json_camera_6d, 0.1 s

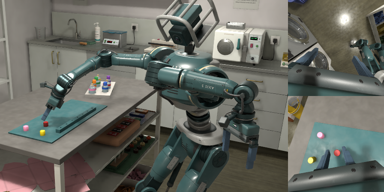R -490 99 1668, -54 81 25, -5 -33 94, 39. L 292 187 1058, -4 95 32, -39 -31 87, 110. Base. Camera 706, 4 -95 -32
{"right": {"position": [-0.490, 0.099, 1.668], "rotation": [-0.842, -0.494, -0.215, -0.049, -0.327, 0.944], "gripper": 0.039}, "left": {"position": [0.292, 0.187, 1.058], "rotation": [-0.921, 0.090, -0.378, -0.387, -0.308, 0.869], "gripper": 0.110}, "base": [0.000, 0.000, 0.000]}

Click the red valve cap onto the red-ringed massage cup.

{"right": {"position": [-0.490, 0.104, 1.670], "rotation": [-0.841, -0.496, -0.215, -0.049, -0.325, 0.944], "gripper": 0.039}, "left": {"position": [0.292, 0.187, 1.058], "rotation": [-0.921, 0.090, -0.378, -0.387, -0.308, 0.869], "gripper": 0.110}, "base": [0.000, 0.000, 0.000]}
